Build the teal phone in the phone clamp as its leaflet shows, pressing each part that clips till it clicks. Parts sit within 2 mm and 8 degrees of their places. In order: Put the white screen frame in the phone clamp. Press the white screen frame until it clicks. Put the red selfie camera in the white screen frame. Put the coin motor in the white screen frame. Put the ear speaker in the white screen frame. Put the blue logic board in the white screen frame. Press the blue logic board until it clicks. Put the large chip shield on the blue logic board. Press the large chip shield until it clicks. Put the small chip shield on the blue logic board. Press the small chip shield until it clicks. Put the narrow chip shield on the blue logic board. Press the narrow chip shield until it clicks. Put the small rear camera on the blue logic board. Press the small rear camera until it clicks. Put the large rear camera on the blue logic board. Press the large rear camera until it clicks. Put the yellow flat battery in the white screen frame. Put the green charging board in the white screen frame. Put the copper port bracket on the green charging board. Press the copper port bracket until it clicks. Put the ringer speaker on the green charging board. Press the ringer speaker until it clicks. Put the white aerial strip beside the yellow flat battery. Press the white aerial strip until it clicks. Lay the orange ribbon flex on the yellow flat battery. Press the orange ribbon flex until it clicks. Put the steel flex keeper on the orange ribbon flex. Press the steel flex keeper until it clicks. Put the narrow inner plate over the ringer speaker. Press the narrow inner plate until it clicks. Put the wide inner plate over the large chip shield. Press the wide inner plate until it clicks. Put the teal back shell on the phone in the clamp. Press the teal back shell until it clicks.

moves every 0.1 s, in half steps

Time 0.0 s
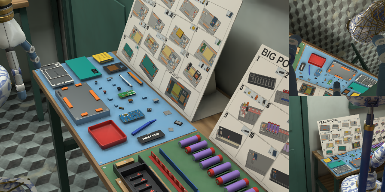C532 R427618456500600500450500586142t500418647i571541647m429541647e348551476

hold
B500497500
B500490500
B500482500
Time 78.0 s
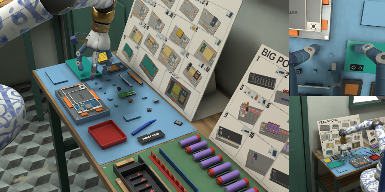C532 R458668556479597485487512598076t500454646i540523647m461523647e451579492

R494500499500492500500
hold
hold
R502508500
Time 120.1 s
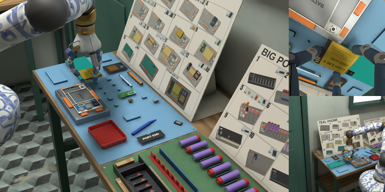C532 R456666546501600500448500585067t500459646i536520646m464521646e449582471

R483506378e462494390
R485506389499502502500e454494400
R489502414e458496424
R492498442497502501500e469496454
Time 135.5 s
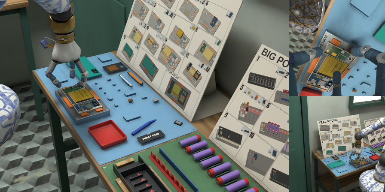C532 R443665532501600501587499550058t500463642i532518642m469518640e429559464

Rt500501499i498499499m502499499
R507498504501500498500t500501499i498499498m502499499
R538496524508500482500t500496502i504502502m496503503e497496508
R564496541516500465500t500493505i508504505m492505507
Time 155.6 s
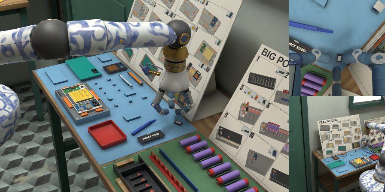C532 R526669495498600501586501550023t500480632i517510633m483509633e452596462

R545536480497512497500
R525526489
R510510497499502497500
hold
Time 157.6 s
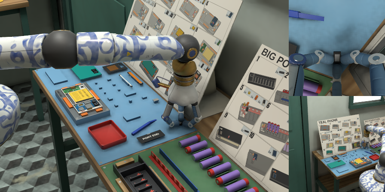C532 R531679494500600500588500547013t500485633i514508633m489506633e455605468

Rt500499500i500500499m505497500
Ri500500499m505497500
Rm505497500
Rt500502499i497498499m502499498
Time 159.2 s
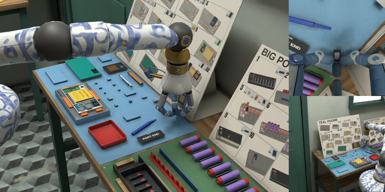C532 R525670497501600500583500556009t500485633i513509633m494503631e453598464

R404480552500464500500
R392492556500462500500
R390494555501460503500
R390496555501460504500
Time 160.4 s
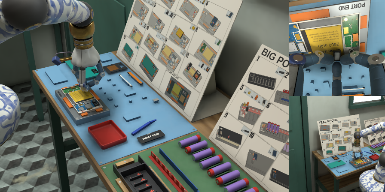C532 R455669532502600500510500599009t500485633i513509633m494503631e440575458

R448498527499474502500
R472498514499484502500
hold
hold
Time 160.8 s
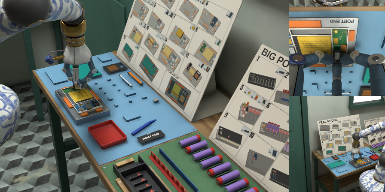C532 R450669535501600499501501600009t500485633i513509633m494503631e441575461

R500498500501500503500
hold
R500500500
hold
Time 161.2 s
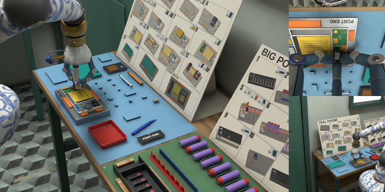C532 R450669535500600500501500600009t500485633i513509633m494503631e441575460

R498506499500498500500
R495512496500496500500e506512496
R497512497500496500500
R500508500
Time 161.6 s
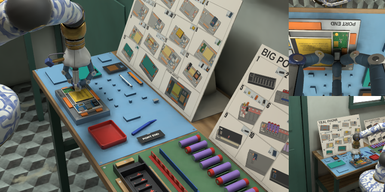C532 R450671534500600500498500600009t500485633i513509633m494503631e442577460

R500506500
Rt500502499i499498499
Rt500501500i500499500
Rt500499500i501500500
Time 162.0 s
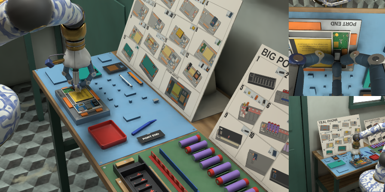C532 R450672534500600500498500600009t500485633i513509633m494503631e442577460

Rt500498500i502501500m499501500
Rt500497500i502501500m498501500
Rt500495500i505503500m490506501
Rt500497500i503501500
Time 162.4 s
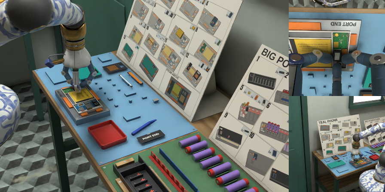C532 R450672534500600500498500600018t500481633i516510633m489507632e442577460

Rm492504501
hold
hold
hold
R500496500
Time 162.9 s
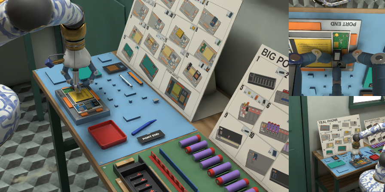C532 R450672534500600500498500600023t500480633i517510633m483509632e442577460

R500492500
R500486500
R500482500
hold
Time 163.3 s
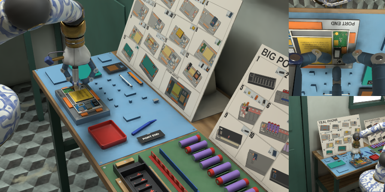C532 R450669534500600500498500600023t500480633i517510633m483509632e441576459

R499496502
hold
R500500500
R501500498500496500500t500504499i497498499m502499500
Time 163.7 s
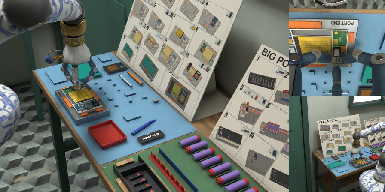C532 R450669534500600500498500600023t500480633i517510633m483509632e441576460

R497504497500478500500t500506499i496497499m504498500
R492506497500458500500i496497500m504498500
R492508497500452500500t500504500i496497500m504498500
R493508496500456500500t500503500i496498500m504498500
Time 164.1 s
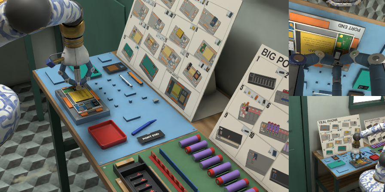C532 R449670534500600500473500596013t500486632i513507633m487507633e442578458

R493506496500462500500t500504500i496498500m504498500
R494504498500468500500t500503498i494497496m506497496
R498502499500478500500t500501500i499499500m502499500
R498502499500486500500t500503498i495497497m505497497
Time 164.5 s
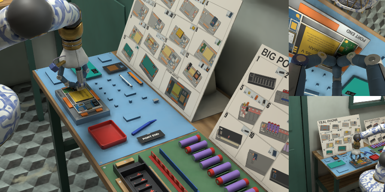C532 R448671533500600500451500587002t500490631i508504631m492505631e443580457

R498506499t500508495i490494492m510494492e505510498
R500512500t500501500i499499500m501499500
R500514500t500498502i502502502m498501502
R500514500
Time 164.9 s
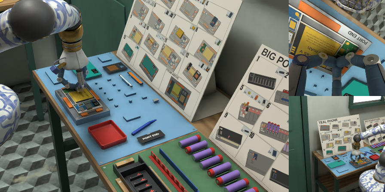C532 R447672533500600500449500586000t500492630i506503630m494503630e444582457

Rt500498503i502502503m497502503
R500512500i503502504
Rt500498502i501501502m500501502
Rt500501500i497499499m503499499
R500510500t500503499i495497497m506497497
R500500500i494497497
R500488500t500504499m506497497
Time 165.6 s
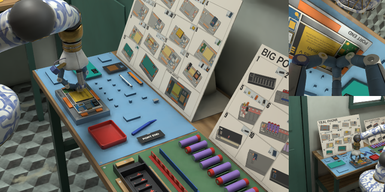C532 R447672533500600500449500586000t500492630i506503630m494503630e444582457

R500478500t500501499i497499498m503498498
R502476501t500498501i501501501m499501501
R520486505t500494502i506504503m494504502
R545498511m494504502
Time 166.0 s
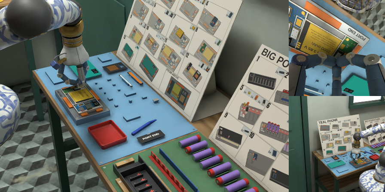C532 R448669533500600500449500586001t500490631i507504631m493504631e443580457

R571500520
R594496528e526528528
R604494530i501501500e529532538
R606500530501502498500e529532544
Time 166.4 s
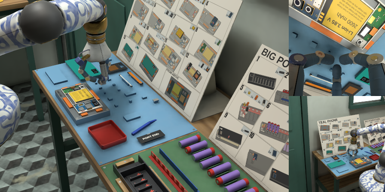C532 R468668539499600500449500586012t500486633i512507633m488507633e448586463

R606504530
R598508528
R575518522
R550526515e512518532
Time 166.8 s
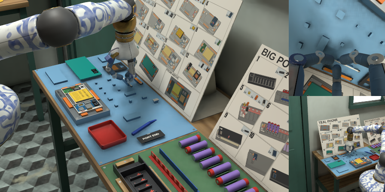C532 R489670545499600500449499586012t500486633i512507633m488507633e454593473

R525518507e504504518
hold
R500500500
hold
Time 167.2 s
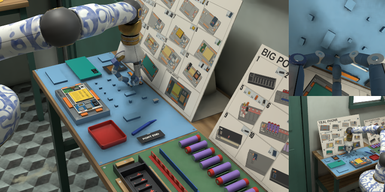C532 R492672546500600500449500586012t500486633i512507633m488507633e454594476

R500502500
R501508503498502499500
R501516503
R501518503501502498500
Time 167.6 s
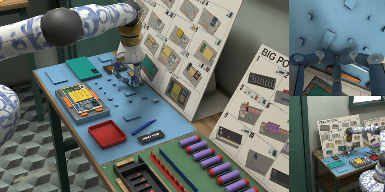C532 R492674547500600500450501587012t500486633i512507633m488507633e455595477

R500514500e499496502
R501508498500500500500e497488508
R500506500e497488508
hold
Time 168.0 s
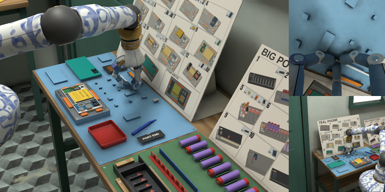C532 R492677546501600500451500587012t500486633i512507633m488507633e454593478

hold
hold
Rt500505500i496497500m505497500
hold
Rt500505500i495497500
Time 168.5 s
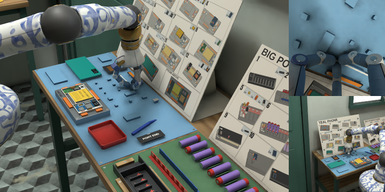C532 R492677546501600500450500587006t500490633i510505633m491505633e454593478

Rt500505500i495498500m505497500
Rt500505500i495498500m505497500
Rt500501499i498499498m502499498
Rt500502497i497498496m503498496
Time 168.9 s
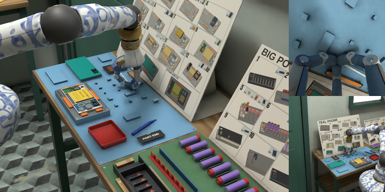C532 R492677546501600500450500587001t500492634i508504634m493504635e454593478

hold
hold
hold
R500492500
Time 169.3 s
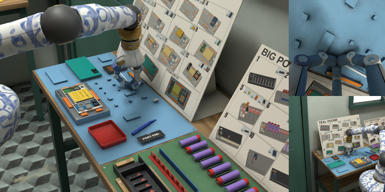C532 R492677546501600500450500587001t500492633i508504633m492504633e454593478

R499482497
R486466487498500499500
R467456474496500499500
R444464453496500499500
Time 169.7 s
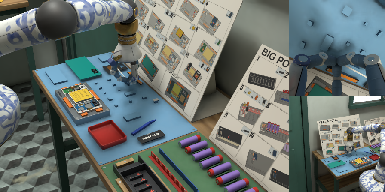C532 R489670544502600499450502587002t500492633i508504633m492504633e452588474

R429482437494500498500
R422492431494500498500
R418496430494500498500
R418500430494500498500
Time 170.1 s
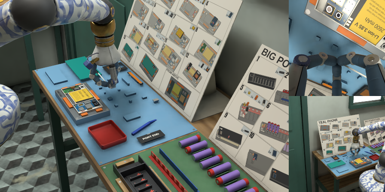C532 R475668531504600496451506587002t500492633i508505633m492504633e442577461

R418504430494500500500
R420506430494500500500
R425506434494500500500
R441504450496500501500e460480467
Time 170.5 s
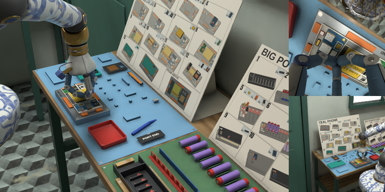C532 R455669513507599491451511586002t500492633i508504633m492504633e430568451

R462498468496500501500e474488478
R482498483
hold
hold
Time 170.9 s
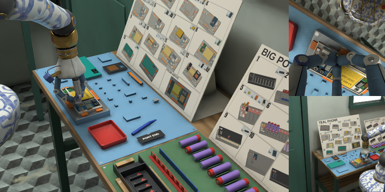C532 R450669509507599489451513586002t500492633i508504633m492504633e427566448

R500500500
hold
R500508500499502502500
R498514499
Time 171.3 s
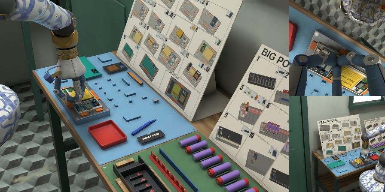C532 R450670509506599489451513586002t500492633i508504633m492504633e427567448

R500512500500502500500
R500508500
hold
R500502500t500502499i498499499m503499498
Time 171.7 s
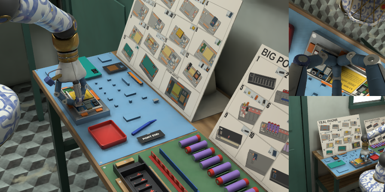C532 R450672509506599489452513587002t500492633i508504633m492504633e428568449

Rt500501499i499500499m501500499
Rt500499500i501500500m499500500
Rt500498500i501501500m499501500
Rt500497500i502501500m498501500
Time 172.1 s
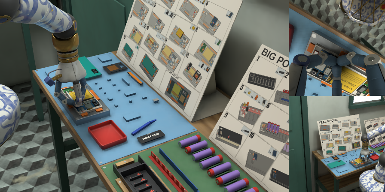C532 R450672509506599489452513587003t500491633i508505633m492505633e429568449

Rt500497500i503502500m497502500
Rt500497500i504502501m497502500
hold
hold
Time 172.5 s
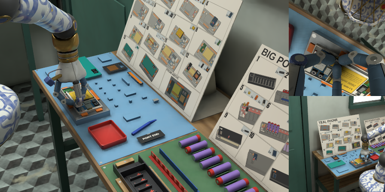C532 R450672509506599489452513587010t500487633i511506633m489507633e429568449

R500496500
R500492500502500501500i502501501
R501488498513500506500i500501500
R501484496521500512500i499500500
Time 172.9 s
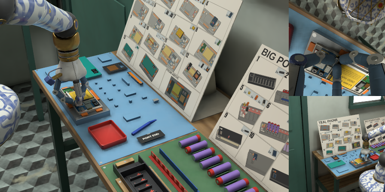C532 R450670509504600493452508587011t500487633i512507633m488507633e427568446

R501488496516500510500
hold
hold
hold
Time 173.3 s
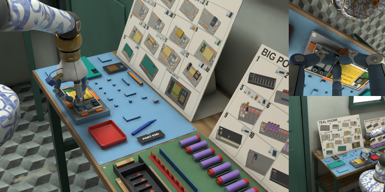C532 R450669509500600499451500587011t500487633i511507633m488507633e425571441

R491500507500516500500t500498500i502501500m498501500
R480502516499534502500t500492500i507504500m493504500
R468502525499546504500t500487500i512506500m489506500
R462502531496552505500t500486501i513507500m488507500
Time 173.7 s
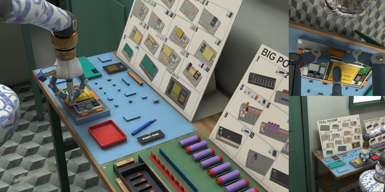C532 R446669512499600499472500596025t500479633i517510633m483510633e425567445

R466504526496548505500
R477504517499538504500t500496500
R489500509499520502500t500499499
R497500503500506500500
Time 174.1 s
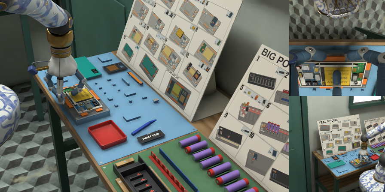C532 R440670516496600497500503600044t500470633i526515633m474515633e426563452

hold
hold
R500504500
R501510498499500502500
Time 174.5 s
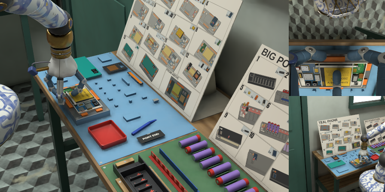C532 R440671516496600498500502600044t500470633i526515633m474515633e426563452

R501510498
R500508500
R498504499
hold
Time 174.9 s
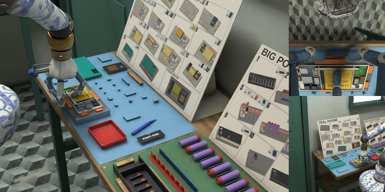C532 R440672516495600497500503600044t500470633i526515633m475515633e427564452

R497500497
Rm499500500
R496500499
R496500499
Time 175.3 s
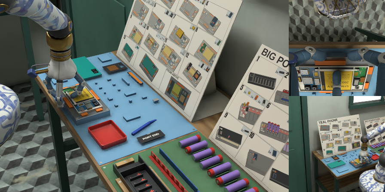C532 R440672515495600497500503600044t500470633i526515633m474515633e427564452

hold
hold
R500498500e502504494
R502494501
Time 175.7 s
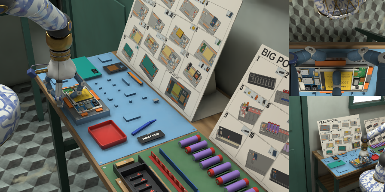C532 R439672515495600497500503600044t500470633i526515633m474515633e427564451

R502488501
R499486502
R500490500
hold
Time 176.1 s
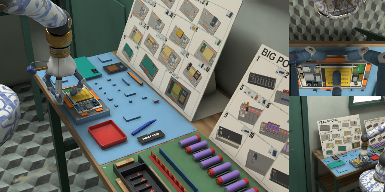C532 R440669515495600497500503600044t500470633i526515633m474515633e425563451

R500500500
hold
hold
R501506503
R503514503
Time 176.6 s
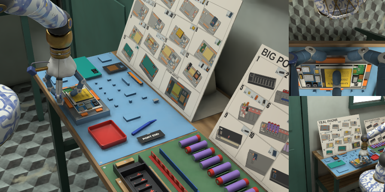C532 R440670516495600497500503600044t500470633i526515633m474515633e426563451

R502512501
R500508500
R498504499
R498500499
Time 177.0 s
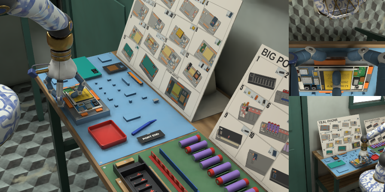C532 R440672516495600497500503600044t500470633i526515633m474515632e427564452

R497500497
R497500497m501500500
R496500499
R496500499
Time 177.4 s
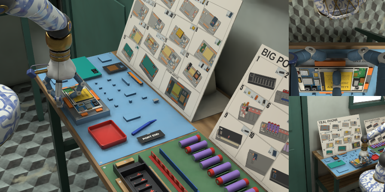C532 R439672515495600497500503600044t500470633i526515633m474515632e427564451

hold
R498500499
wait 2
R502500501
R504498501
